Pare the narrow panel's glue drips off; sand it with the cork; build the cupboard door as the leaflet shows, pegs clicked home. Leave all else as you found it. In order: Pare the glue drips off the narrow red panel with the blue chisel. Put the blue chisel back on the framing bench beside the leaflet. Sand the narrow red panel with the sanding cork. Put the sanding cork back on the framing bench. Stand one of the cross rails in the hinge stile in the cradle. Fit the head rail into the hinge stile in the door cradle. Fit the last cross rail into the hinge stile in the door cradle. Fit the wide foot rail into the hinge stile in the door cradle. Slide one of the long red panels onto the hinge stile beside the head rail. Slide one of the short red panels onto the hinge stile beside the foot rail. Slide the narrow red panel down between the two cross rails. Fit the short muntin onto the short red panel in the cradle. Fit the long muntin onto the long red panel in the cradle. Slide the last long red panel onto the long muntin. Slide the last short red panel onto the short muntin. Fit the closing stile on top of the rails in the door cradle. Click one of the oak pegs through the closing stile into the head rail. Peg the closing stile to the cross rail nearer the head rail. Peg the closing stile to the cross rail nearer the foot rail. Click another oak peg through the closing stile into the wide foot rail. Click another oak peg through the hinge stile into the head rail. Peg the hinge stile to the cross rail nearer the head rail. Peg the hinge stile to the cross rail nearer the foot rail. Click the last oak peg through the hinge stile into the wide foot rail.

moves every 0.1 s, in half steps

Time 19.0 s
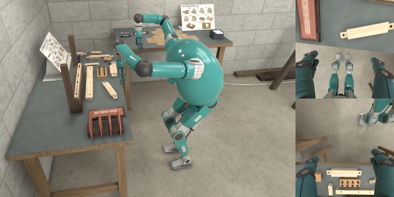C535 R485685708500600501525501403126t500425646i512574647m488574647e538645756 L457694595499600500474500597126t500575645i512426647m488426647e498646532

hold
R500494500 L500494500
R500480500e490506504 L500478500e501488501
R500464500500500503500e485502504 L500460500500500503500e504474504
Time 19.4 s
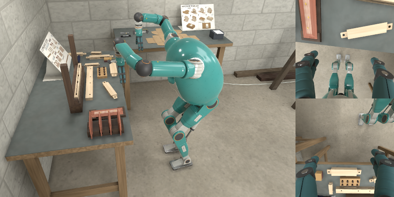C535 R485682708500600500526500403126t500425646i512574647m488574647e537646757 L457690595499600500474500597126t500575645i512426647m488426647e498645532

R500452500e485490504 L500448500e507462507
R503444500e484480502 L501444499e509456508
R500452500500500500500e490472502 L500452500499500501500e509456508
R500460500e496468501 L501460501e511460508
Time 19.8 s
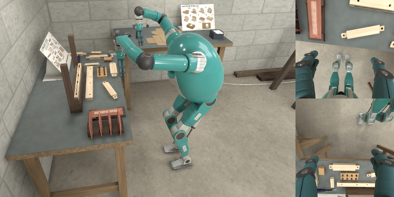C535 R486671709499600500525500403126t500425646i512574647m488574647e534642757 L458679595497600499474500597126t500575645i512426647m488426647e500636533

R501458501e499462501 L501458501e514454508
R501458501e501458501 L500458500e516452510
R500460500e501458501 L500462500e517454511
R499468499e501458501 L500470500501500499500e519460512
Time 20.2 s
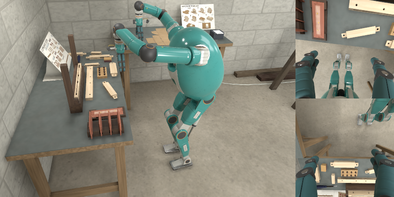C535 R486662709499600500525500403126t500425646i512574647m488574647e534633757 L458669595497600499474500597126t500575645i512426647m488426647e503625536

R499482499501500499500e504458501 Le520470514
R497496500e499478499 L497504500501500496500
R499504501501500499500e496500499 L497512500
R499504501
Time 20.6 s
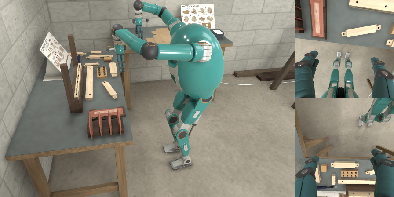C535 R485661709501600501526501403126t500425646i512574647m488574647e534628757 L457671595500600500474500597126t500575645i512426647m488426647e505623538

R499494499499500501500
hold
hold
hold
hold
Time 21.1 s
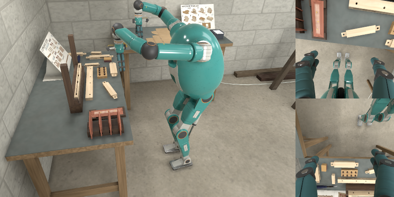C535 R485661708500600501526501403126t500425646i512574647m488574647e534628757 L457669595500600500474500597126t500575645i512426647m488426647e506623538

hold
hold
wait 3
L503500503504498499500
L506500511510498498500
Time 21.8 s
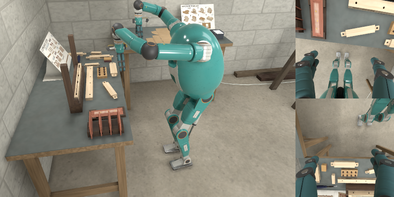C535 R485661708500600501526501403126t500425646i512574647m488574647e534628757 L458669595500600502473498596126t500575645i512426647m488426647e506623537

L509502517514496497500e504500490
L512502522517494494500e504498490
L515500525521494493500e505502486
L517500531527492492500e505506480
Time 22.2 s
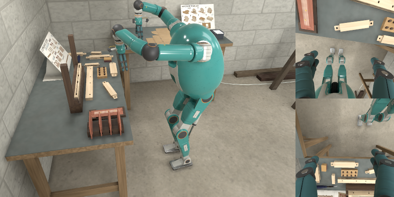C535 R485661708500600501526500403126t500425646i512574647m488574647e534628757 L461670601504599517469486594126t500575645i512426647m488426647e506623535

L520494536532488490500e508506477
L522490541535486487500e508510477
L522480543538484484500e510508476
L525476546542480480500e511510472
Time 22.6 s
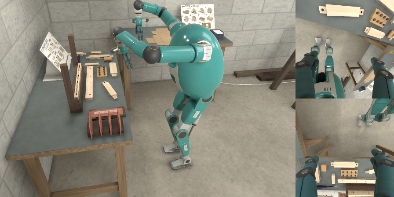C535 R485661708500600501526500403126t500425646i512574647m488574647e534628757 L466667611511589544456465583126t500575645i512426647m488426647e508625530

L523466545545476477500e514512469
L519456544546474475500e516512469
L513446541549470472500e518512467
L509438534552466467500e519516463
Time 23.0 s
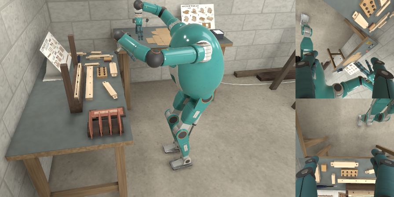C535 R485661708500600501526500403126t500425646i512574647m488574647e534628757 L470656621514565575432451554126t500575645i512426647m488426647e512627523

L502428527552464461500e521516464
L490422516553462457500e523514464
L480420503552458452500e525514463
L469426489551454447500e528518460
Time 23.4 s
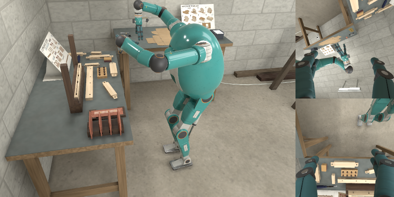C535 R485661708500600501526500403126t500425646i512574647m488574647e534628757 L468640625505532595409463517126t500575645i512426647m488426647e517630515

L457428475553452443500e529516461
L446438458551452438500e531514463
L438454443548452436500e533514463
L434470430548450430500e536514463
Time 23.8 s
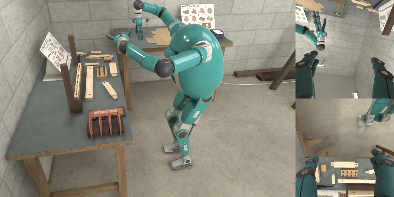C535 R485661708500600501526500403126t500425646i512574647m488574647e534629757 L453624614470496595406518471126t500575645i512426647m488426647e523632507

L436488422545450427500e538510464
L445506416544454423500e539502465
L463514420541460423500
L486516428540466422500
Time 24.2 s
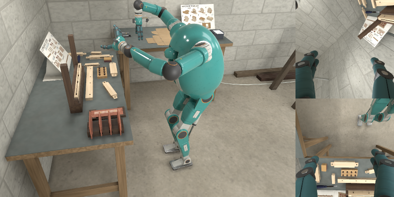C535 R485661708500600501526500403126t500425646i512574647m488574647e534629757 L442625596437496578447576461126t500575645i512426647m488426647e532632499

L506518439541470423500
L522518449538472426500
L532524453533474429500e548462477
L536532446522472435500e551462479
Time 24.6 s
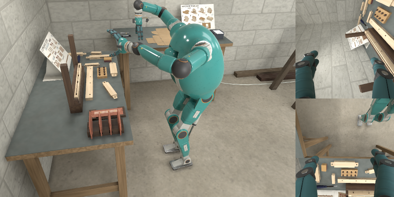C535 R485661708500600501526500403126t500425646i512574647m488574647e534628757 L447631583424516563505598481126t500575645i512426647m488426647e542625493

L531550425502466443500e553464479
L528560402475466457500e551470482
L527562392453476468500e545478485
L528554393443488475500e539484488
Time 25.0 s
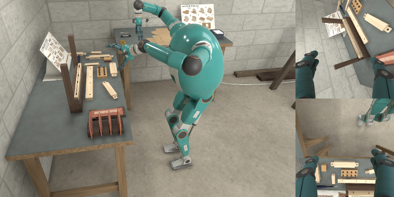C535 R485660708500600501526500403126t500425646i512574647m488574647e534629757 L453644561422550538539585465126t500575645i512426647m488426647e554619489

L532546403443498478500e534486491
L541544409446504475500e528490494
L548536416451510473500e528490494
L554530424456514471500e523492497
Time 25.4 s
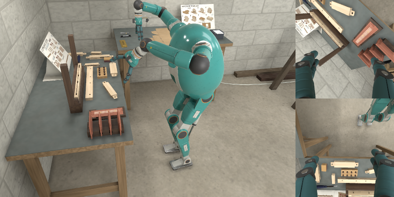C535 R485661708500600501526501403126t500425646i512574647m488574647e534628757 L463654540436575517550557435126t500575645i512426647m488426647e561616487

L558528434460516470500
L561520442466518469500
L563518449471520469500
L562512457475522471500
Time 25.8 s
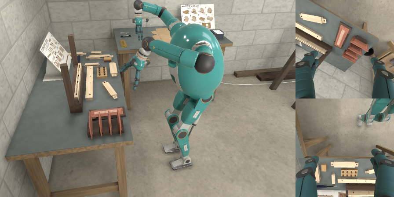C535 R485661708500600501526500403126t500425646i512574647m488574647e534628757 L478659528456590504548528417126t500575645i512426647m488426647e567615486

L559508462481522471500
L557506467484520473500
L552504472487520476500
L546500478490518476500
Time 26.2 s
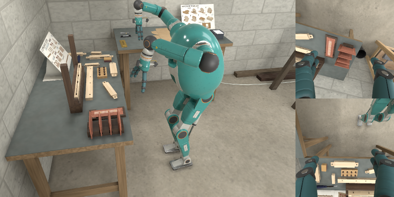C535 R485661708500600501526500403126t500425646i512574647m488574647e534628757 L491660521474597499537509408126t500575645i512426647m488426647e571613486

L542498482493516479500
L537498485494514483500
L531498488496512487500
L522498491497510489500
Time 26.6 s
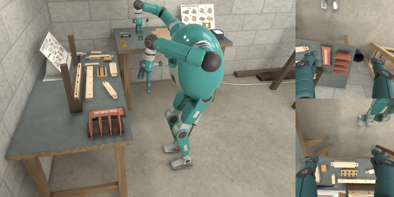C535 R485661708500600501526501403126t500425646i512574647m488574647e534628757 L499660518485599497528501404126t500575645i512426647m488426647e573613486

L514498494500506492500
L508500497500504494500
hold
hold
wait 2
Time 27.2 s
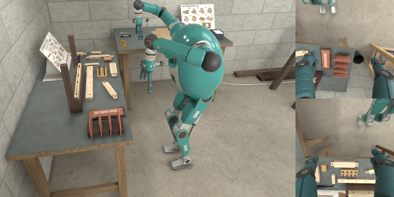C535 R485661708500600501526501403126t500425646i512574647m488574647e534628757 L500660517489599497525500403126t500575645i512426647m488426647e574613486

R501502496497498500500
R501504487496494499500
R501506479491490497500
R502508469486486497500
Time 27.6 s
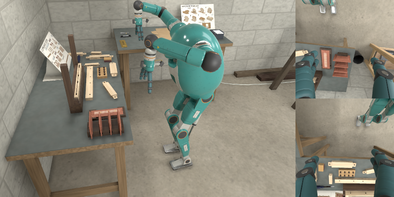C535 R486661706501600497530497405126t500425646i512574647m488574647e534628757 L500660517489599497526500403126t500575645i512426647m488426647e573613486

R502510458480480497500
R505510449476476496500
R508508440472474495500
R509506431467472496500e489506497
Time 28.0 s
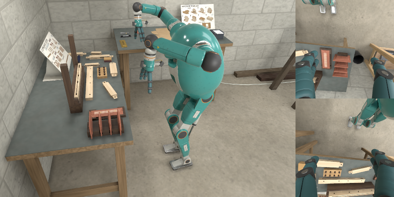C535 R487663694506598480545479413126t500425646i512574647m488574647e532628757 L500660517489599497526500403126t500575645i512426647m488426647e573613486

R509502425463472498500e489506497
R511496419458472498500e487506496
R514490413453472497500e489504497
R511484411450474499500e486508497
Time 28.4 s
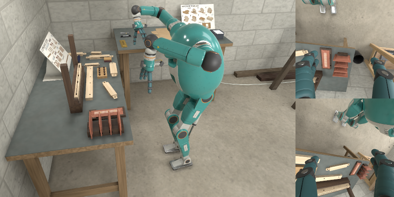C535 R490662675516587454562455436126t500425646i512574647m488574647e529628756 L500660517489599497526500403126t500575645i512426647m488426647e573612486

R508476411446478501500e483512495
R504466409443482504500e489504497
R497462414442490505500e487506496 L500500500
R487452418441496507500e486510497
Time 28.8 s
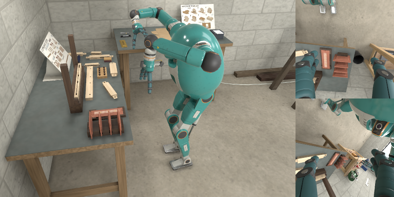C535 R491655655522562425570436468126t500425646i512574647m488574647e526629754 L500660517489599497526500403126t500575645i512426647m488426647e573613486

R475450425442504508500e486508497
R461452434445514508500e486504495
R445456444451524508500e486502495
R431462456458532509500e486502495
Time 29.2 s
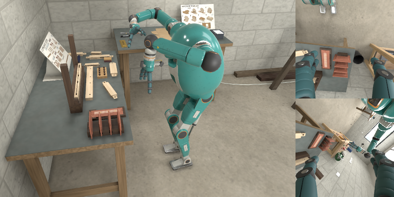C535 R482643639512528405572432489126t500425646i512574647m488574647e522629753 L500660517489599497526500403126t500575645i512426647m488426647e573612486

R417468470465540510500e486502495
R405480483475548506500e486502495
R399486495483552503500e486498495
R398498507489554500500e486494492 L500502500500500500500
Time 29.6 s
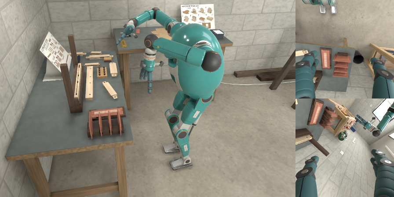C535 R462637635479508403570432479126t500425646i512574647m488574647e519629751 L500660517489599497526500403126t500575645i512426647m488426647e573612486

R400502517497556497500
R404508527506556491500
R413506535508554486500e483494492
R421512541511550480500e481496490
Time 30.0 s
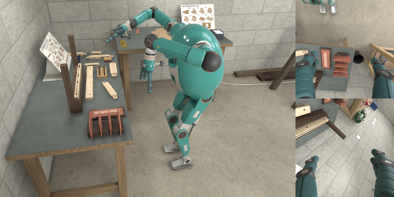C535 R440638640443511419552429453126t500425646i512574647m488574647e515627749 L500660517489599497526500403126t500575645i512426647m488426647e574612486

R437518542515544476500e480496489
R454520542518540473500e479496488
R470518540521532470500e480492489
R486524537524526467500e480490489
